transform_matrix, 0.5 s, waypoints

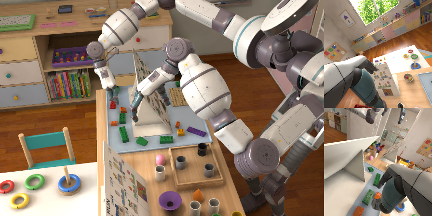R 691 -496 135, -18 6 -98, 32 95 0, 22, tips 21 29 153, 22 88 154, 9 54 93. L 735 -54 388, 0 0 -100, -100 0 0, 119, tips 22 14 152, 30 -130 154, 6 -130 154. Camera 1242 889 1255, -39 -67 -63, -85 52 -2
right matrix: -0.932 0.317 -0.179 0.691 0.310 0.949 0.065 -0.496 0.190 0.005 -0.982 0.135; gripper: 0.022; thumb: 0.021 0.029 0.153; index: 0.022 0.088 0.154; middle: 0.009 0.054 0.093
left matrix: 0.000 -1.000 -0.005 0.735 -1.000 0.000 0.002 -0.054 -0.002 0.005 -1.000 0.388; gripper: 0.119; thumb: 0.022 0.014 0.152; index: 0.030 -0.130 0.154; middle: 0.006 -0.130 0.154

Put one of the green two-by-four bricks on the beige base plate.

right matrix: -0.932 -0.241 -0.270 0.687 -0.231 0.971 -0.068 -0.470 0.278 -0.002 -0.961 0.096; gripper: 0.023; thumb: 0.021 0.028 0.153; index: 0.022 0.089 0.154
left matrix: 0.000 -1.000 -0.006 0.735 -1.000 0.000 0.001 -0.054 -0.001 0.006 -1.000 0.388
